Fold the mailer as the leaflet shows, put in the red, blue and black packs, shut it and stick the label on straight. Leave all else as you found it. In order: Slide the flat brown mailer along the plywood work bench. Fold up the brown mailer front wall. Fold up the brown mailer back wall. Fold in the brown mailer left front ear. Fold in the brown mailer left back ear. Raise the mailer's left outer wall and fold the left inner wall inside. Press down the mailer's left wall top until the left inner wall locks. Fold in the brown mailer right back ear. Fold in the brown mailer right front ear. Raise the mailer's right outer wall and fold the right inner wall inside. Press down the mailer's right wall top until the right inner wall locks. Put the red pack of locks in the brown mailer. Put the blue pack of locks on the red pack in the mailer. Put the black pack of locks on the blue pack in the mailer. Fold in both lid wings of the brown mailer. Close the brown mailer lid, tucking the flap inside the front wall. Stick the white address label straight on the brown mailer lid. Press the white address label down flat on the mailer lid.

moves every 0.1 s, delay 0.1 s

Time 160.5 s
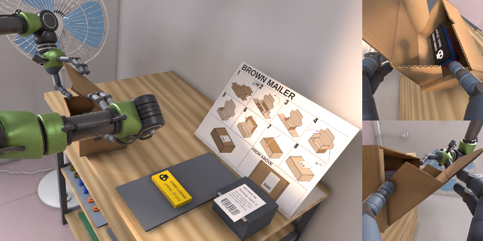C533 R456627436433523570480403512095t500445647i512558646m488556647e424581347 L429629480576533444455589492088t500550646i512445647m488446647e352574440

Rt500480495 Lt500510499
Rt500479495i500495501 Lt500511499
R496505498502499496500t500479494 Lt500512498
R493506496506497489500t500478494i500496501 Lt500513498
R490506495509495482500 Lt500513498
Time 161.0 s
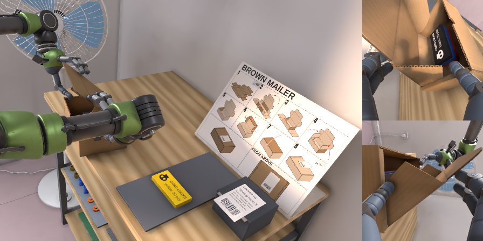C533 R456627436433523570479403512093t500445646i512556646m488556647e423581347 L429629480576533444455589492088t500551646i512445647m488446647e352574440

R488507494510493478500t500477494 Lt500514497
R488508494509493477500t500476493i500499500 Lt500515497
R488509495507495477500t500475493i500501500 Lt500515497
R487510496504498476500t500475493 Lt500515497
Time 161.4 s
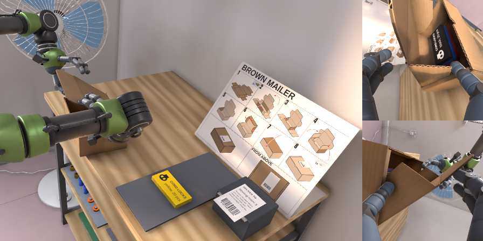C533 R453628434435531569457410500093t500445646i512554647m488556647e417580342 L429629480576533444455589492090t500552646i512445647m488446647e352574441

R485512498501501474500t500475493 Lt500515497
R485513500498505474500t500475493 Lt500515497
R487513503495508476500 Lt500515497
R489513505492511479500t500474493 Lt500516497
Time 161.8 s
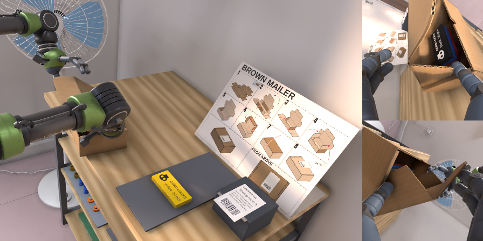C533 R449630434446547570433425498096t500444645i512559646m488556647e410578332 L429629480576533444455589492091t500554646i512445647m488446647e352574441

R491513507490514481500i500494502
R492514509489516483500t500474492
R493514509489518484500t500474492i500493502 Lt500516496
R495514509489519485500t500474492 Lt500516496
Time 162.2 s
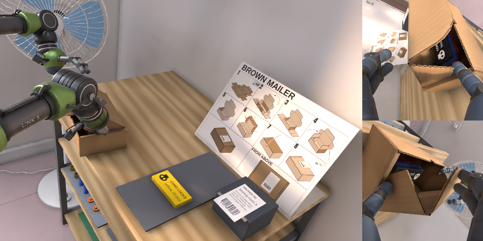C533 R446632437469563571419444515098t500443646i512560646m488556647e414576322 L429629480576533444456589492092t500555646i512445647m488446647e352574441

R497515509489520486500t500474492i500493501
R500515509488521487500 Lt500517496
R502515510488522488500
R503513507490519491500
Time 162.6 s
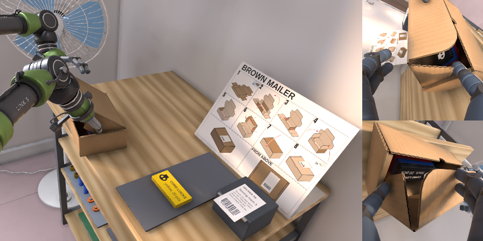C533 R444634441496574567416461538098t500441645i512555647m488559646e424578325 L429629480576532444456589491092t500555646i512445647m488446647e352574440

Rt500476493i500501500m500497501 Lt500518496
Ri500503499m500496501
Ri500504499m500495501 L499504500
hold
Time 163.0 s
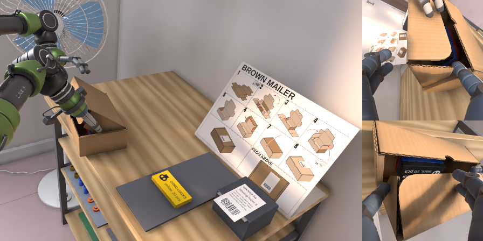C533 R444635443512578561420471552099t500440645i512554647m488560646e427579333 L429629480576532444456589491092t500555646i512445647m488446647e352574440

Rt500478493m500494502 Lt500519495
R505508495499500502500
R505506491501493506500m500494502
R506504486504485510500t500479494m500494501
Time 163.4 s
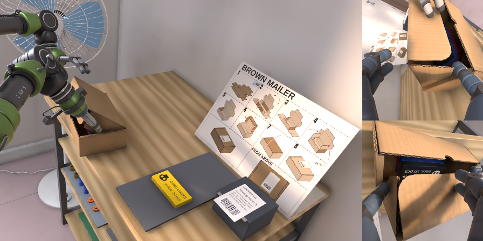C533 R444635443511578561419471551100t500440645i512556646m488559646e427579333 L429629480577532444456589491092t500555646i512445647m488446647e352574441

R508503483506479513500m500493501 Lt500519495
R509503482508478515500t500480494m500492501
R510503483510478517500t500480494
R511503483511479518500m500494501 Lt500519495
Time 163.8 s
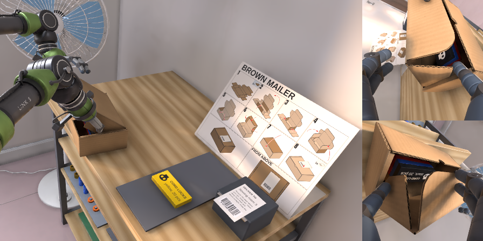C533 R445633440485573567415456528098t500441645i512556646m488557647e422577324 L429629480577532444456589491093t500556646i512445647m488446647e352574441

R512503484511480520500
R511503485511482520500 Lt500508499
R509504488509486517500m500499500 L499505500501502503500t500496500i500504500m500504500
R507505491506491512500t500478494 L500503499502503505500t500488500i500509500m500509500
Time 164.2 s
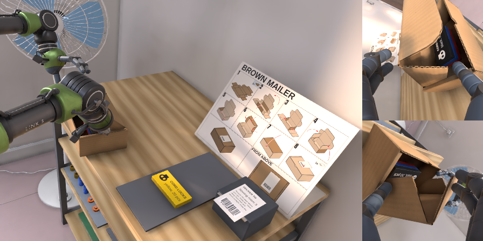C533 R447631435456557569422438501095t500442645i512557646m488553648e411576325 L429629480576533444456589492092t500555646i512445647m488446647e352574441

Rm500501499 L502500497504506509500t500478499i500518500m500518500
R502507496500498505500 L504497497506508512500t500476497i500519499m500520499
Rm500502499 L502497497507509513500t500506500i500498500m500496500
Rm500503499 L500499498506508511500t500511500i500498500m500492500
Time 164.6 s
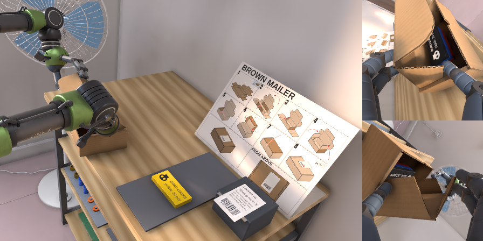C533 R448630434448550569426433493096t500442645i512557646m488554647e409577329 L429629479569543441446584499063t500538645i512454647m488461647e354574441

Rm500503500 L498502498506505506500t500516500i500494500m500486500
L498504499505503500500t500505500i500499500m500496500
L498506498504501496500t500505500i500496500m500495500
Ri500499501 L498506499503500495500t500502500
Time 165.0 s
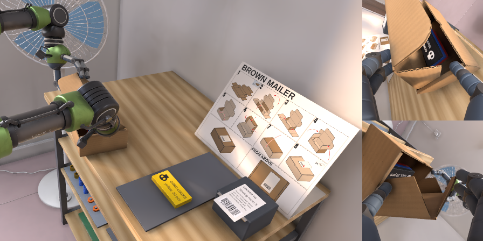C533 R448630434448550569426433493098t500442645i512558646m488557647e409577329 L428630479563550441442581507084t500550646i512448647m488450647e355573441

L499506498502500496500
Ri500498501 L500505499t500506500
Lt500508500i500503500
Lt500510499i500504500
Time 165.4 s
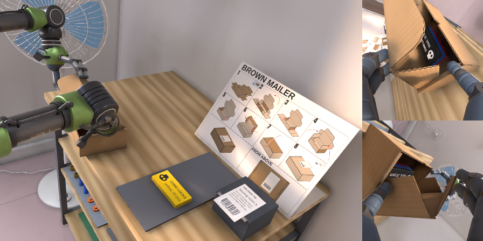C533 R448630434448550570426433492099t500441646i512558647m488557647e409577329 L427630479564549442444583509084t500547646i512444646m488448647e354574440

Lt500511499i500505500
Ri500497500 Lt500512499i500506500
Lt500513499i500507501
Lt500512499i500509501m500502500
R499509501495504499500t500480494i500497500 L501505498501501498500t500512499i500510501
R496511504491510494500 L501506497503502498500t500513499i500510500
R494512507489516491500 L500507497504503499500i500510500
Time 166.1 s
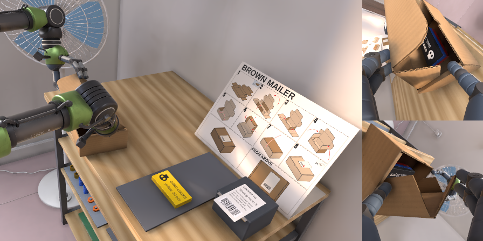C533 R448630434450552570425435495098t500442645i512558647m488557647e409577329 L427630479564549441445583510082t500548646i512448647m488449647e354574440

R493513508488519489500 Lt500514498
R494513509488520488500 Lt500515498
R495514509488521488500 Lt500517498
R496514509488522489500 Lt500518498i500503500
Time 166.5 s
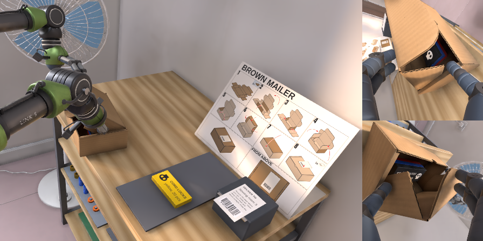C533 R446632438474566571417447518097t500442645i512557646m488557647e415576322 L427631478563551442445583514078t500546646i512453647m488450647e354575438

R498514509489522489500 Lt500519498i500502500
R500515509488522489500 Lt500520498i500501500
R501515509487523489500t500480495 Lt500521497i500500499
R502513506489519492500i500501500m500497501 L501505499500500499500t500522497i500498500
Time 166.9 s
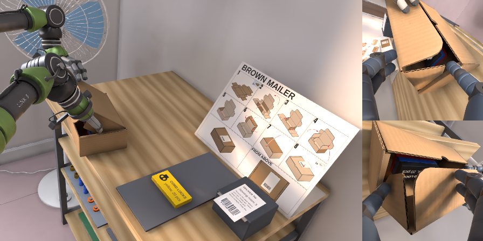C533 R445634442501575566417463543099t500441645i512555647m488560646e424578326 L427630478563551442445583514077t500546646i512454647m488450647e354575438

R503511502m500496501 Lt500523497i500496500
Ri500502500m500495501 Lt500523496
R504509496497504501500t500482495 Lt500524496
R504508495t500498499i500497500 L501506499t500525496
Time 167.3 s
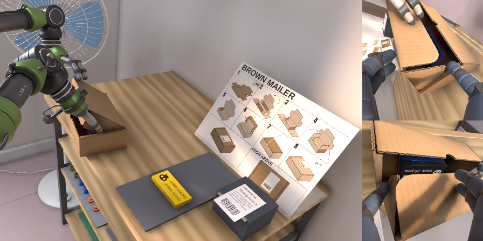C533 R445635444513579560421472554101t500440646i512556647m488560646e427580334 L427630478563551441446583514079t500547646i512451647m488450647e354575438

Rt500505501i500495501m500493502 Lt500525496
R504508495t500505501 Lt500525496
Ri500497500 Lt500526495
Rt500502500i500497500m500489502 Lt500526495
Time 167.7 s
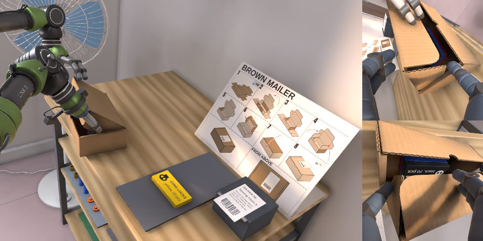C533 R446636443514579559421473555093t500447647i512552647m488563646e427580334 L427630478563551441445583514081t500548646i512451646m488450647e354575438

Rt500500499m500489501 Lt500511499i500502500m500503500
R500506499499501500500t500498499 L500508499501500499500t500499500i500503500m500502500
R500506499498500497500t500498499 L499508499502500498500t500491500i500508500m500506500
R499507498498499495500 L499507498503500497500t500481498i500516499m500515499
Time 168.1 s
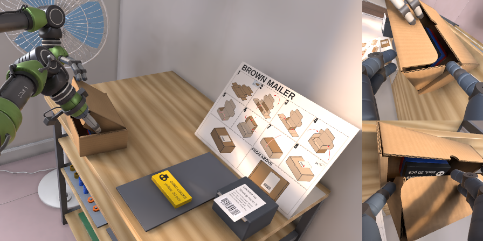C533 R446637443514580559421473555090t500449646i512550647m488561645e427580334 L427631478563552442445582514075t500544645i512452646m488451647e354575438

R499507498498499495500t500498500 L499505498503500498500t500473494i500524497m500523497
R499506498499499495500t500497500i500500499m500493501 L499504497503500498500t500478495m500518498
R500505498499500496500 L498503498504501499500t500494499i500512500m500505500
Rm500495501 L497504498505502500500t500511503i500497501m500494501
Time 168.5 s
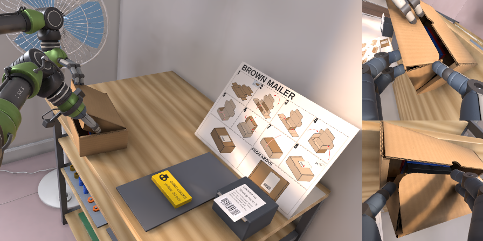C533 R445638443519580557418481554087t500449646i512550647m488558646e428580335 L427633478564552444447583517041t500523642i512461646m488468646e352576436

R501503498500501500500i500501500 L497504498505502501500t500508503i500499500m500498501
L498505497506503501500t500507502i500499500m500498500
Rt500496500 L498505496507503502500
L498505495508504502500
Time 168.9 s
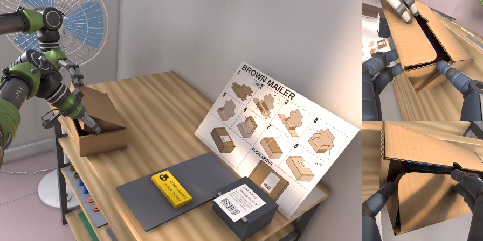C533 R445638443520580557418483554088t500449646i512551647m488558646e428580335 L426634478562556445447582524054t500531645i512456646m488464646e351576435

L498506495508504503500t500495500i500505500m500505500
L498506495508504503500t500484496i500516499m500514498
L498506495508504504500t500474491i500525497m500523495
L498506495508504503500t500476491i500526497m500523495
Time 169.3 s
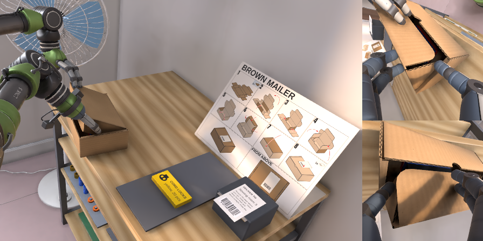C533 R445638443520580557417483553089t500448646i512551647m488558646e428580335 L425635478559562448446578533044t500523643i512457646m488466646e351577432

L499506496507504503500t500485495i500524496m500522495
L498506497t500497501
L498506497503502502500t500499502i500514498m500513498
L498505497t500503502i500510499m500509499
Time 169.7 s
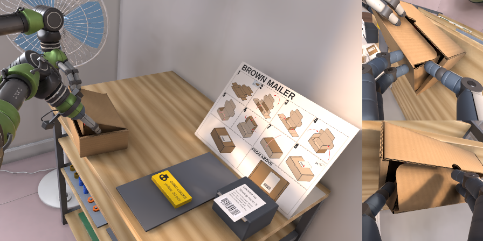C533 R445639442520580556416484552090t500448646i512551647m488560646e428580335 L425635477556567451446574540026t500512640i512464646m488472646e350577431

Lt500506503i500506500m500505500
Lt500508503i500504500m500503500
hold
Li500504500m500503500
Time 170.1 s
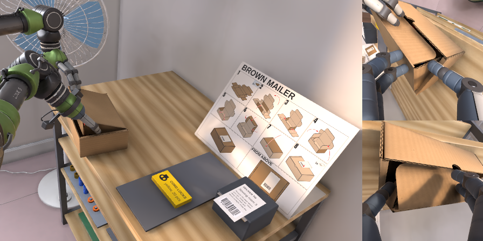C533 R445639443520580556416484553090t500448646i512551647m488559646e428580335 L425635477555568451446573541034t500517643i512462647m488471646e350578430

Lt500503501i500504500m500502500
Li500504500
Lt500501501m500503500
Lt500498499i500506499m500504499
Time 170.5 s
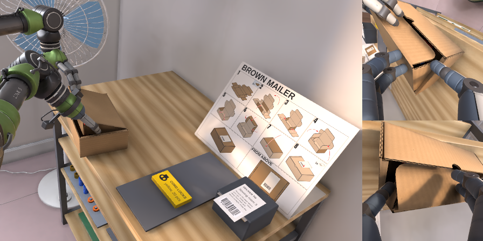C533 R445639443520580556417484553090t500448646i512551647m488559646e428580335 L425636477555568451446573541039t500520644i512461647m488469647e350578430

R498498497 L499502497497494502500
R493493493t500497500 L499500498492484502500
R490486489i500501500 L499499499489478503500i500506500m500505500
R491480486t500499500i500499500m500499501 L499497500489478503500
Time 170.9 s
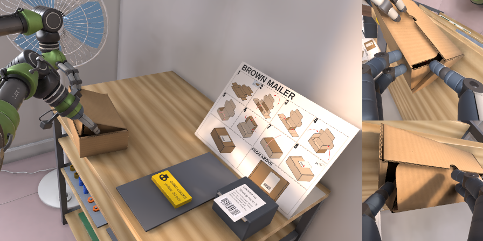C533 R444638441520580557417483553091t500446646i512551647m488558646e428580335 L425636477559566454441574531037t500519643i512462646m488468646e350578430

R494475482t500507500i500495500m500496501 L500497499493484504500t500499500i500503500m500506500
R499471477t500521500i500485500m500487501 L500498499498492504500t500498500i500504500
R505469473t500525498i500482499m500482500 L502499497505500506500t500500501m500506499
R509469471t500531494i500475497m500475498 L502500496511507508500t500501501i500502500m500504499
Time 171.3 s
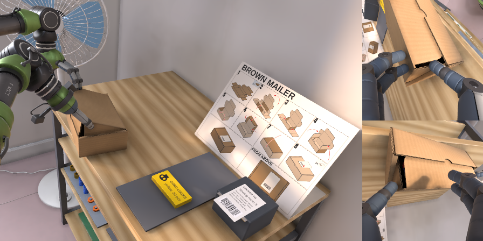C533 R442629435520580557418481554073t500456646i512543647m488549648e430579329 L425635477563566459433573515032t500519643i512467646m488471647e349578429

R509476476t500495500i500503500m500501499 L504501494516512512500
R506486486t500491501i500506500m500500499 L504503492519515515500
Rt500483502i500513501m500507500 L505503491520515516500t500501500m500502500
Rt500492500i500507500m500503500 L504503492520514517500
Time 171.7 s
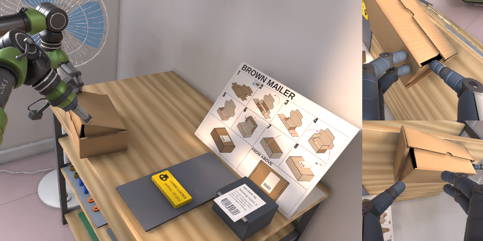C533 R444621428520580557418481554060t500462645i512537646m488540647e431576321 L426636476548581466428559537032t500520644i512467646m488474646e350578427

Rt500495500 L503503492520512516500t500502501i500499500m500500501
L503503493519510515500
L502504493519508515500t500508501i500505500m500498500
L502505493519507515500i500507500m500498500
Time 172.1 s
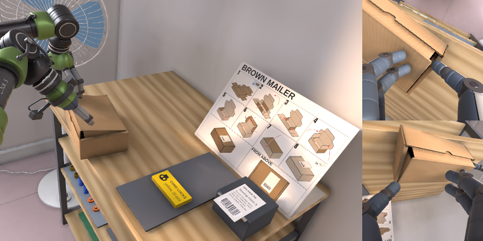C533 R445621428520580557418481555069t500456645i512542646m488542647e431576320 L427637474529594481426535558035t500522645i512467646m488474647e353578424

L502504495516505513500i500508500
Lt500504500i500507500
L500502499505501504500i500506500
Lt500501500
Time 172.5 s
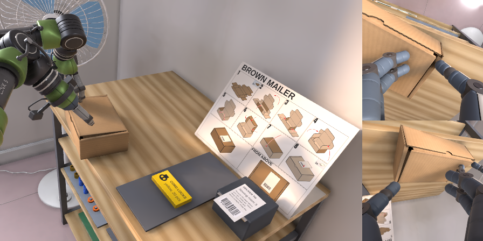C533 R445621428520580557418481555069t500456645i512542646m488543647e431576320 L427638473516599496426515566039t500528645i512472646m488472647e355578422

hold
Li500502500
hold
L500501498505500505500i500501500
R499500498 L500503496511501510500
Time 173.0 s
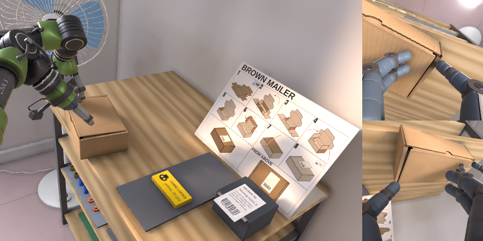C533 R445621428520580557418481555069t500456645i512542646m488543647e431576320 L427638473515599497426513566039t500529645i512474647m488472647e356578422

L500503496512501511500i500500501
Li500499500
hold
hold
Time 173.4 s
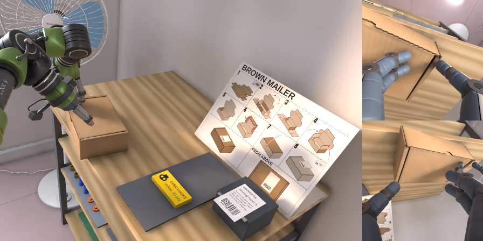C533 R445622428520580557418481555069t500456645i512542646m488543647e431576320 L427639472505600508426499567038t500529645i512475647m488472647e358577421

Li500498500
hold
R504501500501502501500t500501500i500499500m500499500 L499498500t500503500i500494500m500497500
R516504501502507506500 L499491499i500493500
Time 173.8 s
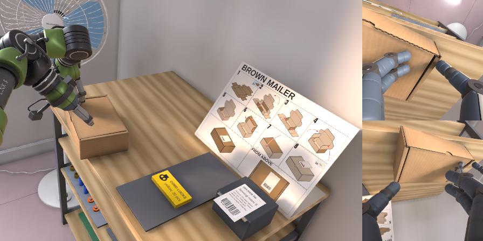C533 R444622428520580557418481555069t500456645i512542646m488543647e431576320 L427639472505600508426498567039t500529645i512474646m488472647e359577421

R529507503503512510500t500502500i500498500 L499484499t500506500i500491500m500494500
R538508503504516513500t500509500i500493500m500494500 L499479499t500504500i500495500
R542508502505517514500t500501500i500499500m500499500 L502482499498502500500t500502500i500499500m500498500
R545507500507518514500t500509499i500493500m500492499 L508490498492506499500
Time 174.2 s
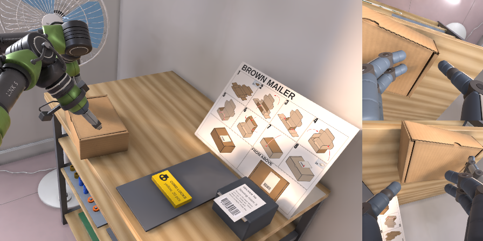C533 R453624428519580557427472563065t500458645i512540646m488541647e425577321 L427635472505600509426498567050t500534645i512466646m488468647e358577421

R549506499509519513500t500501500i500498500m500498500 L515498497486510498500t500499500m500501500
R552506496510520513500t500505500i500496500m500497500 L519503495482513497500t500492498i500506499m500506499
R555506492511521513500t500500501i500499500m500499500 L522503495479515496500t500496500i500504500m500503500
R558506487513522512500t500504500i500497500m500497500 L523502495477517495500t500492499i500506499m500506499
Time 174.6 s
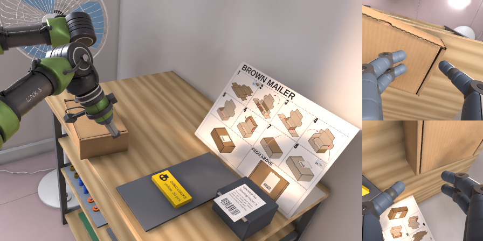C533 R469626428518577561448455573055t500464645i512536646m488537646e417578327 L431633471506600495433508574048t500533645i512467646m488468646e362576424

R560506482514523512500t500501500i500499500m500498500 L524499496476518493500t500500501i500500501m500501501
R561507475515524511500t500506499i500496500m500496500 L523497496476519491500t500496500i500503500m500504500
R561507469516524510500t500501500i500499500m500499500 L522494497477520490500t500489497i500509498m500509498
R560507463516525508500t500505500i500496500m500496500 L520492499478519489500t500500501i500501500m500501500
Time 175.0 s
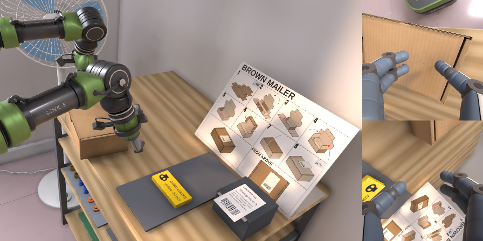C533 R489629423524570568476437574050t500466645i512534646m488534646e412579335 L439634468508594466450533580039t500528645i512471646m488472646e369572430

R557508456516526507500t500512497i500490498m500490498 L518491501479518488500t500494499i500506499m500506499
R554508450516526506500t500501500i500499500m500499500 L516490502481516488500t500504502i500499501m500499501
R551508446516527505500t500507498i500494499m500493499 L513490504483514488500t500499500m500501500
R546508442516527504500t500496502i500500501m500500501 L511489504486512488500t500493498i500504499m500504499
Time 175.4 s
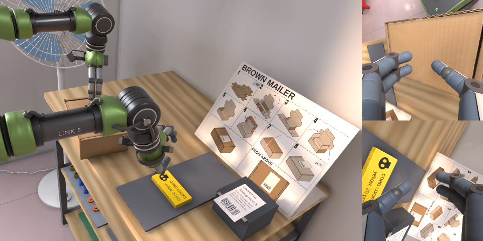C533 R509631408539559571503422563035t500475644i512528645m488528646e411579342 L446631468508581441473559577028t500522644i512476645m488478646e375567438

R542508438516527503500t500499501i500500501m500500501 L508490505489509489500t500500501i500499501m500499501
R537508435515526501500t500505500i500496500m500496500 Lt500496499i500503500m500503500
R533507433514526500500t500500501i500499500m500499500 L501497501t500505502i500499501m500498501
R529507431513526500500t500509498i500492499m500492499 L500499499499501499500
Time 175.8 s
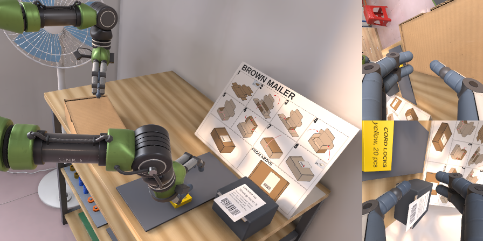C533 R525634388558547566522412542037t500474645i512528646m488527647e411580348 L450628469509570429490571569026t500520645i512477646m488478646e378563444

R523506438511523499500t500498501i500499501m500499501 Lt500504501
R513504459507515499500
R505502480m500502500 L499499500
R501500494501503500500i500501500m500501500
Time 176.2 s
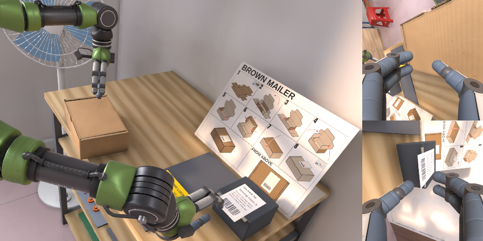C533 R533636366575538555530407523030t500476645i512524647m488524647e413580352 L450627469509569428491572569029t500524646i512477646m488477646e378563444

Rt500499500
hold
hold
hold
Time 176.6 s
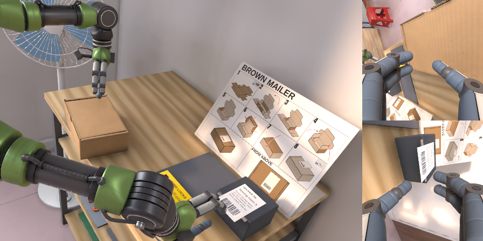C533 R534636365576537553531407521033t500474646i512525647m488525647e414580352 L450627469509569428491572569029t500524645i512477646m488477646e379563445

L498500499
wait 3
R506508511503499496500t500502500i500498500m500498500
R514517521505498493500t500506499i500495499m500495499
R519519526506498492500t500502499i500498499m500498499
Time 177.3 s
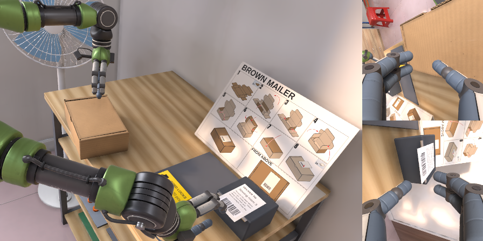C533 R535638367576535554529406520032t500475646i512524647m488524647e414580352 L450628469509569428491572569029t500524645i512477646m488477646e378563444

R519514522504499494500t500507498i500494499m500495499
R517508517503500496500t500501500i500499500m500499500
R514503513t500506499i500495499m500496499
R509500508t500499502i500500501m500500501 L498499499
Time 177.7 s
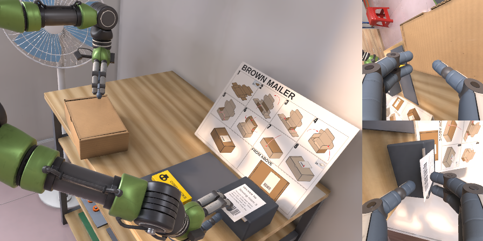C533 R542642374578527557522404516023t500480644i512520646m488520646e420581350 L450628469509569428491572569029t500524645i512477646m488477646e378563444

Rt500503500i500497500m500497500
Rt500497501i500502501m500501501
Rt500503500i500497500m500497500
Rt500504500i500496500m500496500
Rt500504500m500496500
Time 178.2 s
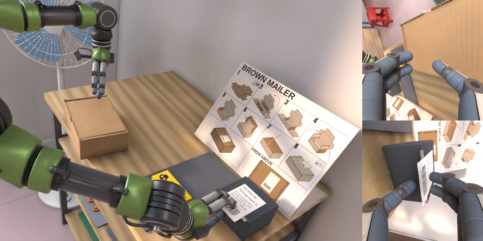C533 R544643376578526557521404515021t500481645i512519646m488519646e423581350 L450628469509569428491572569029t500524645i512477646m488477646e378563444

Rt500504500i500496500m500496500
Rt500504500i500496500m500496500
Rt500504500i500496500m500496500
Rt500504500i500496500m500496500
